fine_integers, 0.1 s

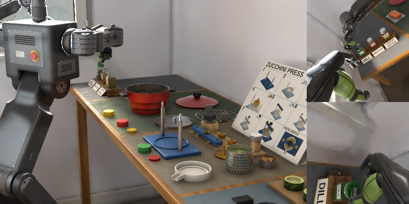R 613 162 110, 0 1 -100, 90 43 0, 30, tips 16 16 107, 16 78 107, 7 43 74, -10 40 66, -22 39 59. L 358 285 274, 0 0 -100, -82 58 0, 69, tips 15 -5 125, 24 -89 126, 6 -89 125, -10 -40 66, -22 -39 60. Base. Camera -1419 -1494 611, 81 52 -27, 54 -84 -1
61317,16211,10974,-16722,-26572,-91,2999,1578,1573,10695,1600,7794,10740,650,4349,7382,-996,4048,6554,-2177,3910,5924,35813,28486,27448,-14451,27844,4,6863,1531,-502,12466,2390,-8875,12578,627,-8856,12547,-1029,-4032,6605,-2183,-3864,5983,0,0,0

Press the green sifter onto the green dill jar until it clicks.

61127,16141,9581,-16737,-26567,-82,3169,1603,1433,10707,1562,7802,10740,651,4354,7321,-1002,4097,6507,-2140,3913,5855,35799,28472,27447,-14451,27849,-1,6880,1537,-512,12468,2387,-8893,12577,630,-8846,12544,-1034,-4022,6604,-2153,-3863,5982,2,2,1
